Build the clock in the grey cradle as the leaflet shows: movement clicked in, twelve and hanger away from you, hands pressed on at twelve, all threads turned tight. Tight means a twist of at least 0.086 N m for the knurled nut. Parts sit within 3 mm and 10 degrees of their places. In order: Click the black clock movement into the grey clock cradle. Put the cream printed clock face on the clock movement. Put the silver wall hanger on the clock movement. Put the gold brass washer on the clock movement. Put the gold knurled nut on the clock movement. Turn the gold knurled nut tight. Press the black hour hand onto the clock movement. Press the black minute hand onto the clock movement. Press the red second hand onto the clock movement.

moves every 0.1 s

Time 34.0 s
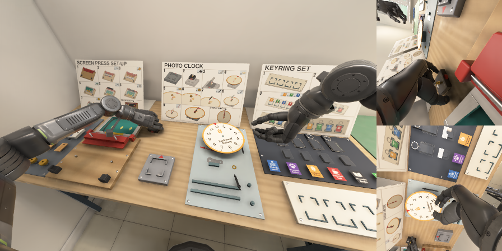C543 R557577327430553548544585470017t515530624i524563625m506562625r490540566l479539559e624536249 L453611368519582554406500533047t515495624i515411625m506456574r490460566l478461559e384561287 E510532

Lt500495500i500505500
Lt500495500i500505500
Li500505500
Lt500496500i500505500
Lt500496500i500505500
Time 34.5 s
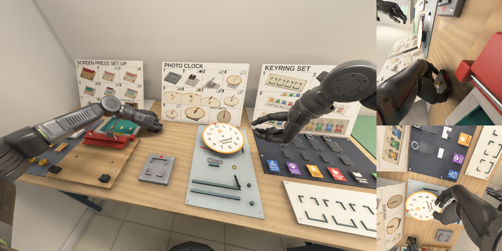C543 R557577327430553548544585470017t515530624i524563625m506562625r490540566l479539559e624536249 L453611368519582554406500533036t515488624i515419625m506456574r490460566l478461559e384561287 E510532

Li500505500
Lt501493500i501507500
Lt501478497i502522496m500500497r500499498l500500498
Lt503463491i504535490r500500497l501500497
L500498499t503460489i504538488m500500497
L500495499t503459487i505540486m500500497r500500497l501499497e501495502
L500490499m500500497r500500497
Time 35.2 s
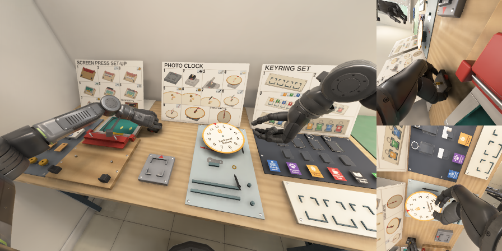C543 R557577327430553548544585470017t515530624i524563625m506562625r490540566l479539559e624536249 L453610368519582554406500533032t515485624i517422626m506456570r490460562l479460556e384561286 E510532

L500484499m500500497l501499498
L500480499t505460488m500500497r500500497l500500498
L500480499
L500484499t511461488i497541485m500500497r500499497l500500498
L500490499
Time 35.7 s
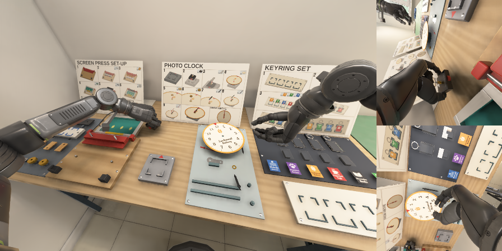C543 R557576327430553548544585470017t515530624i524563625m506562625r490540566l479539559e624536249 L453602368519582554406500533031t512485624i519421626m506456566r490460558l479460553e384558286 E510532

Lt512460488m500500497r500499498l500499498
hold
Lt504459487i505540486m500499498r499499499
hold
L502498492
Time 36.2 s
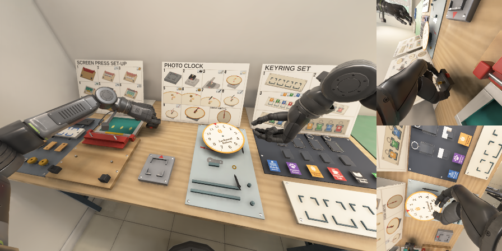C543 R557577327430553548544585470017t515530624i524563625m506562625r490540566l479539559e624536249 L453602368519582554406500533032t521486624i513422625m506455563r490459557l478459551e384557286 E510532

L506497478t500459487i507539487r500498499l500499499
L509495463501499501500
L511493452501498501500t499459487e480492475
L513492445501497500500e479491471
L514492442501497500500t498459487
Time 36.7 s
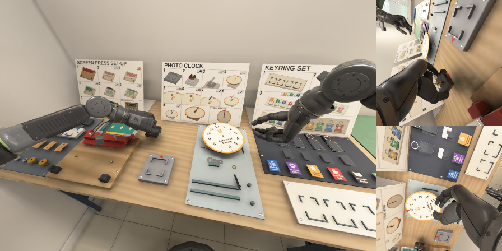C543 R557576327430553548544585470017t515530624i524563625m506562625r490540566l479539559e624536249 L458599348517581556405499530032t519486624i513422625m506455563r490457556l478458550e376555277 E510532

L514493441
L514493441500498501500
L514493443500498501500
L514493444501498501500
L512495449
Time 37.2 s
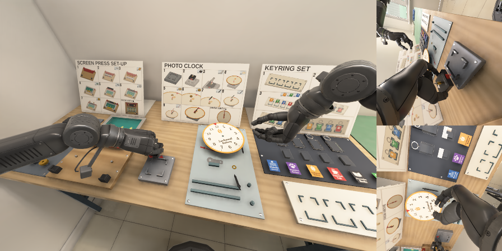C543 R557577327430553548544585470017t515530624i524563625m506562625r490540566l479539559e624536250 L464596321513580558404497527032t516485624i514422625m506455563r490457556l478458550e369554264 E510532

L510499459500499500500
L507506473500499500500
L504513486
L501514495
L500510499
